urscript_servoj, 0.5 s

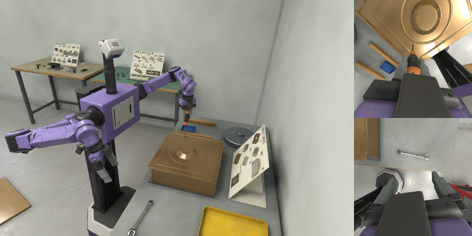R joints 82 111 119 128 -42 -100 26, 377 -408 274, 34 16 -93, 42 -91 0, 94. L joints 123 49 75 106 -28 -116 53, 460 186 284, -1 0 -100, -65 -76 1, 30. Torso joints 741. Base. Camera 942 -961 941, -38 80 -47, 89 45 3
servoj([1.4228, 1.9287, 2.0854, 2.2374, -0.7266, -1.7418, 0.4602]) # right
rq_move(1) # right
servoj([2.1479, 0.8503, 1.3059, 1.8570, -0.4803, -2.0218, 0.9309]) # left
rq_move(174) # left
set_torso([0.741])
set_base([0.000, 0.000, 0.0000])

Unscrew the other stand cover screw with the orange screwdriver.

servoj([1.4229, 1.9294, 2.0846, 2.2373, -0.7259, -1.7410, 0.4591]) # right
rq_move(0) # right
servoj([1.8808, 0.5824, 1.6062, 1.6981, -0.5229, -2.1742, -0.0381]) # left
rq_move(255) # left
set_base([0.000, 0.000, -0.0003])
